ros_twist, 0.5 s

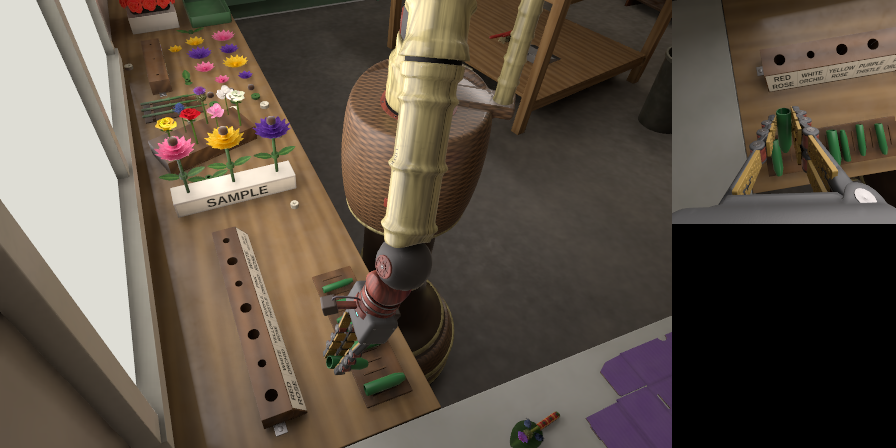R 629 -12 973, 17 -30 -94, -86 -51 1, 23. Base. Camera 1019 100 1772, -65 -20 -73, -30 95 0

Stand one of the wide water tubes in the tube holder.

twist: {linear: {x: 0.091, y: -0.120, z: 0.037}, angular: {x: -1.02, y: -0.55, z: -0.11}}
gripper: {position: 0.018}
cmd_vel: {linear: {x: 0.000, y: 0.000}, angular: {z: 0.000}}
